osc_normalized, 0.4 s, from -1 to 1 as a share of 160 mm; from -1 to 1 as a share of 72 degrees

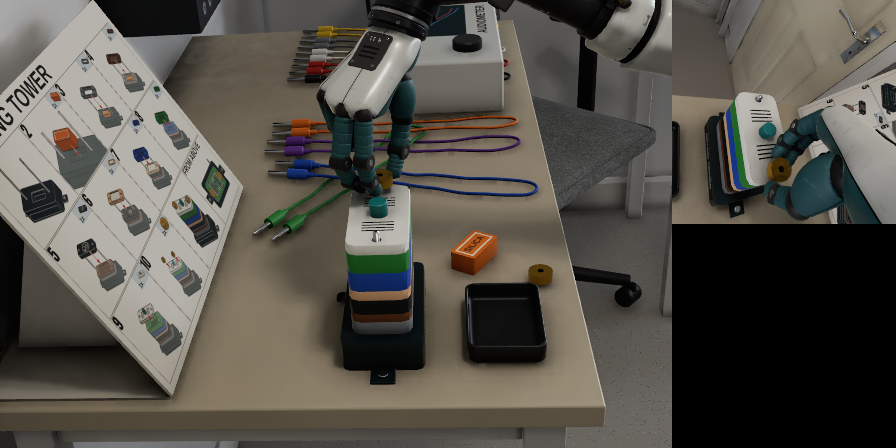R 565 -341 1001, -1 0 -100, 69 72 -1, 24, tips 16 28 124, 24 67 125, 7 67 125, -10 41 57, -22 41 52. Base. Camera 599 524 1441, 1 -87 -50, -100 3 -8

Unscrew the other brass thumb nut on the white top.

[-0.007, 0.010, 0.002, 0.001, 0.000, -0.644, 0.32, -0.003, -0.011, 0.000, -0.006, 0.009, 0.000, 0.000, 0.010, 0.000, 0.002, -0.006, 0.032, -0.001, -0.004, 0.024, 0.000, 0.000, 0.000]
